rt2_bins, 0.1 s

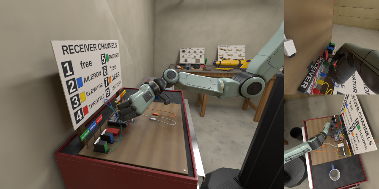R 802 -213 57, 72 -49 -50, 56 83 0, 0, tips 22 46 129, 25 66 131, 8 52 89, -13 48 80. Camera 888 269 345, -33 -86 -38, -93 37 -2

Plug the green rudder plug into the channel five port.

0 128 128 128 128 128 128 255 129 130 128 129 127 128 128 128 128 128 128 128
